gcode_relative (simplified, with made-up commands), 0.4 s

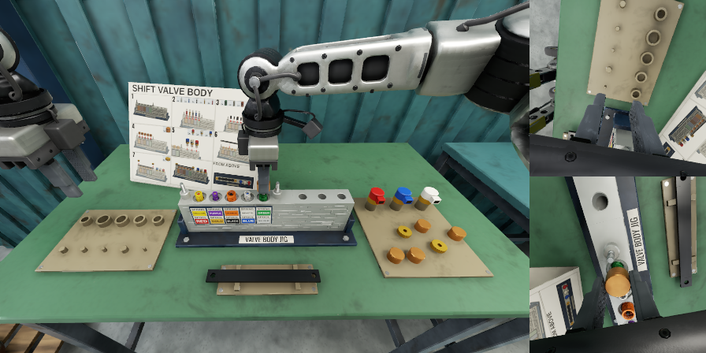R 446 -53 155, 0 0 -100, -99 12 0, 28. L 436 275 200, 1 0 -100, 99 -12 1, 30. Base. Head -8 40. Camera 124 -11 441, 76 -10 -64, -13 -99 0

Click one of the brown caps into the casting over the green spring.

T1 G91 G1 X0.3 Y0.1 Z-2.0 A0.0 B0.0 C0.0 S0.2
